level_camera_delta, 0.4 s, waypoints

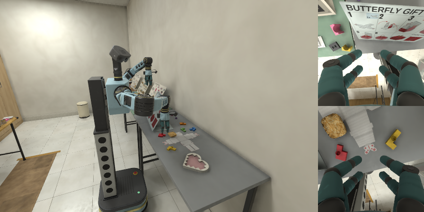R 38 493 930, 0 100 0, 9 0 -100, 34, tips 19 -25 131, 19 25 131, -19 25 131, -19 -25 131. L -105 252 1439, 0 100 0, 28 0 -96, 34, tips 19 25 131, 19 -25 131, -19 -25 131, -19 25 131. Base. Camera 615, 0 32 95, 100 0 0

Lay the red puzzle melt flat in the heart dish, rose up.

R468562609t500500500i500500500m500500500r500500500 L501500501500500500501t500499500i500500500m500500500r500500500
